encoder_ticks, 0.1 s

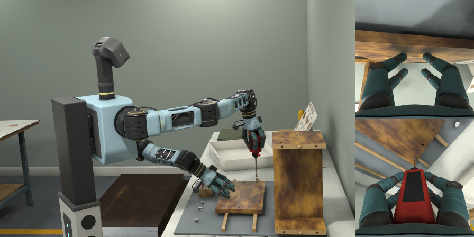R joints 91 11 -88 41 82 -84 -55, 658 -133 207, 18 -2 -98, 8 100 0, 35, tips 18 -27 129, 19 24 129, -19 25 130, -19 -24 130. L joints 40 -6 -80 81 -3 -61 -32, 461 -209 66, 66 -42 -62, 54 84 0, 30, tips 18 23 131, 19 -23 131, -19 -22 131, -19 22 131. Torso joints 719. Base. Camera -614 -1853 770, 45 87 -20, 88 -47 -6
3079,2168,1052,2514,2985,1095,1424,35,18,-27,129,19,24,129,-19,25,130,-19,-24,130,2503,1982,1138,2967,2009,1359,1682,30,18,23,131,19,-23,131,-19,-22,131,-19,22,131,719,0,0,2048

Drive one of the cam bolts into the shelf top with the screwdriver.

3066,2157,1050,2488,2985,1104,1417,20,19,4,115,19,-20,101,-19,-20,102,-19,20,103,2502,1980,1137,2952,2016,1366,1680,41,20,26,131,19,-30,133,-19,-22,131,-19,22,131,717,0,0,2048
